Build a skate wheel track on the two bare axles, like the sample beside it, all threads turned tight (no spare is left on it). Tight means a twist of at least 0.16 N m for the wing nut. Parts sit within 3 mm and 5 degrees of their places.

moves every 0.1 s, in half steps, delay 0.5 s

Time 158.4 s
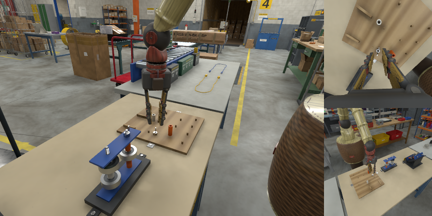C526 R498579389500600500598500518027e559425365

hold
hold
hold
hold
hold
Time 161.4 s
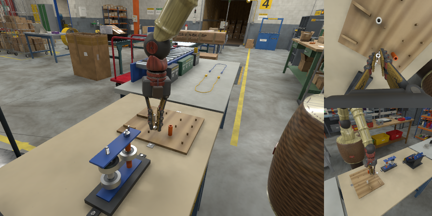C526 R498582389499600500599501516013e557428366

R465434411498526499500
R466440409498528499500
R464450407498528499500
R461464402498528499500
R459478397498528501500
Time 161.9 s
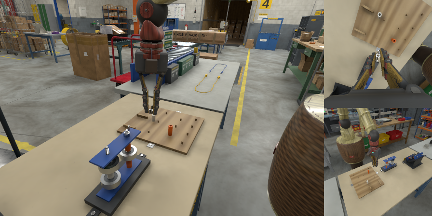C526 R493559378499600501600501503013e565415356

R459488397498528501500
R461496402498526501500
R466504409498522501500
R476518433499516502500
R485532458499512502500
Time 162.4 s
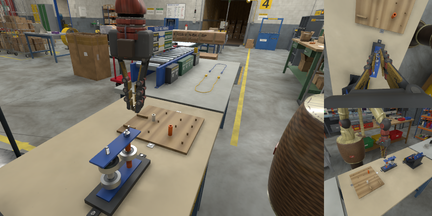C526 R483546355500600501598500479013e566411345

R495536482
R500528494
hold
R504500499
hold
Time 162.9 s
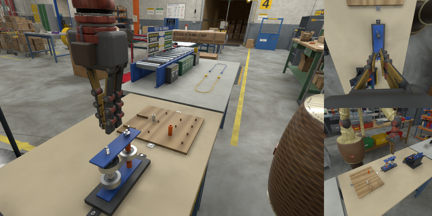C526 R474547331500600501591500459013e559415334

hold
R502502501
R501506502
R503506503
R504502501
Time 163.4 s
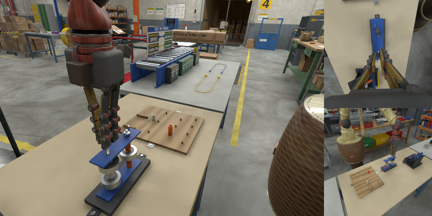C526 R473553329500600500590500457013e556418333

R504504501
R504506499
R504508499
R502506499
R502506501
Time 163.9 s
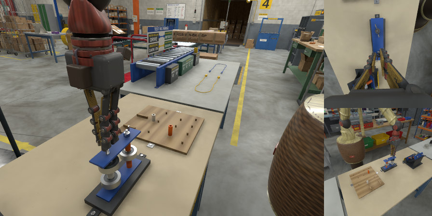C526 R472555329500600500590500457013e556419333

hold
hold
hold
R504500501
R504504501
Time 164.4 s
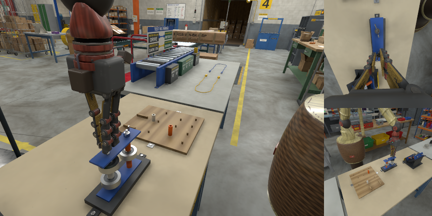C526 R473557329500600500590500457013e554421333

R504508501
R502506501500508500500
R502502501500544500500
R503498503500584500500
R503498503499606502500
R503498503498612501500
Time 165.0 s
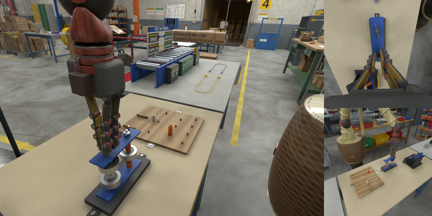C526 R473558329500600500590500457013e554421333

R503498503498614501500
R503498503498614499500
R503498503500612500500
R503498503500606500500
R503498503500570500500
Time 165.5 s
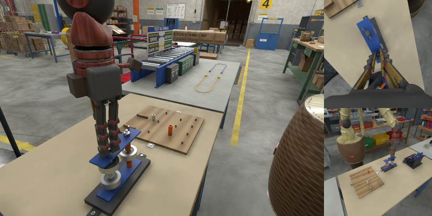C526 R473559329500600500561500420013e554422333

R503498503500530500500
hold
hold
R503498503502500501513
hold
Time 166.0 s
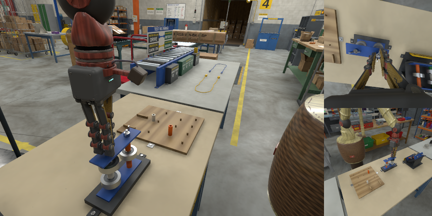C526 R473559329500600500469500405013e554422333

hold
hold
hold
hold
hold
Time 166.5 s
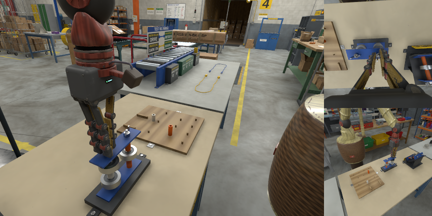C526 R473559329500600500457500410013e554422333

hold
R504494499
R504484499
R504474501
R502468499
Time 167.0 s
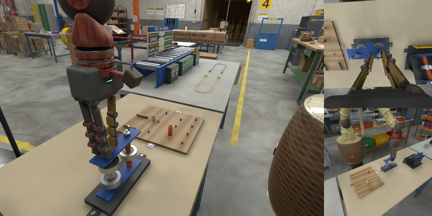C526 R473560329500600500457500410026e554422333

R502472501500500500474
R507480510
R514488523
R518494532
R518500532
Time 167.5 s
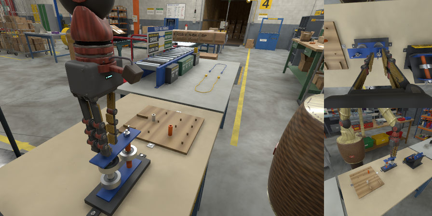C526 R473556329500600501457500410026e555420333

R514508523
R512516508
R522516488
R537510471
R533500457
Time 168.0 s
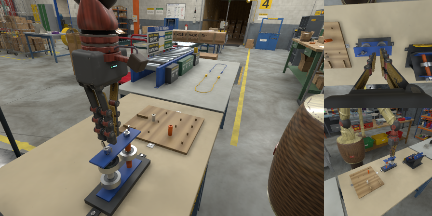C526 R475554334500600500457500410004e558418336

R518498453
R492496454
R474498461
R458498473
R450498486
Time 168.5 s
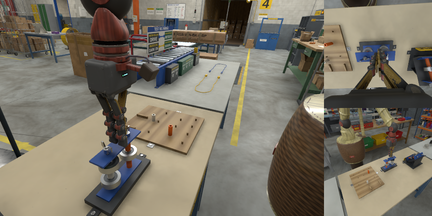C526 R480558332500600501457501410000e559417335

R449496504
R455494520
R467496536
R477494545
R494496550499500502500
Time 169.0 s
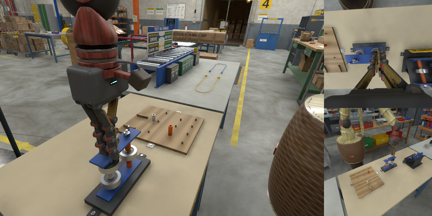C526 R475558323501600501457501410000e556419330

R509496550
R527496537
R544498521
R552498498
R555496482
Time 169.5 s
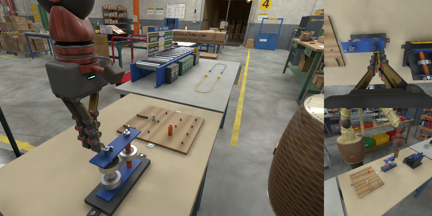C526 R465558329500600500457501410000e550424333

R555498474
R549496473
R533496466
R514498458
R490498456
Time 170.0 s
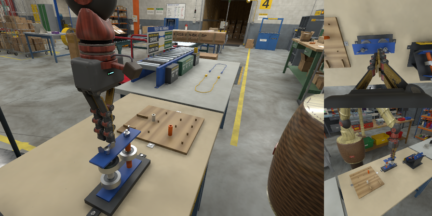C526 R474558335500600500457500410000e556420336

R471498463
R458496473
R451496488
R450496509
R454494524
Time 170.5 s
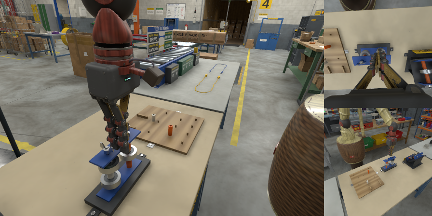C526 R481558327499600501457500410000e559417333

R466496538
R478494548
R498498551
R513496549
R532496532
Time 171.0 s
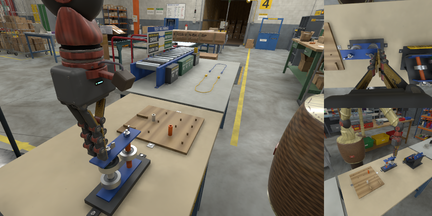C526 R470558323501600501457501410000e553422330

R546496515
R554496494
R552498484
R536498483
R515496492
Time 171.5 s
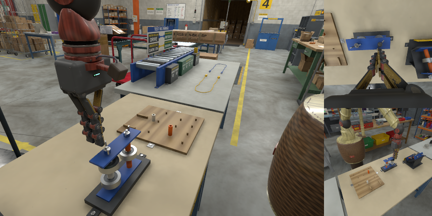C526 R466558335500600500457500410000e551424336

hold
hold
hold
R522496490
R538496477
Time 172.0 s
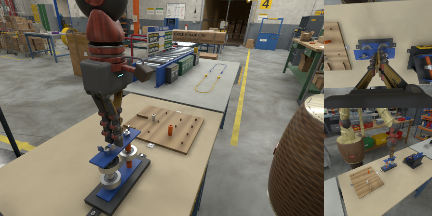C526 R477558333499600500457500410000e557419335

R534496462
R513496456
R485496456
R466498465
R452498478
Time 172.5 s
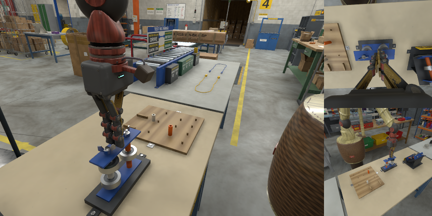C526 R478558332500600500457500410000e557419335

R450498494
R451494511
R459494526
R468494541
R480496548
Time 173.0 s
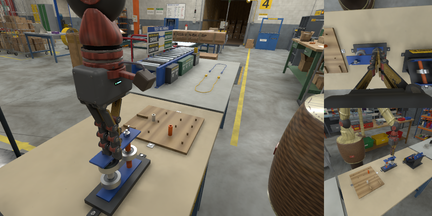C526 R477558323500600501457501410000e557419331

R500498552
R518498547
R537496529
R549496510
R555496491
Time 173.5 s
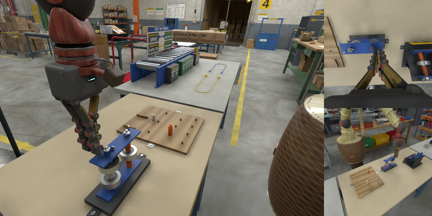C526 R465558328500600500457500410000e550424332

R556498479
R553498474
R546496471
R525498463
R504498455
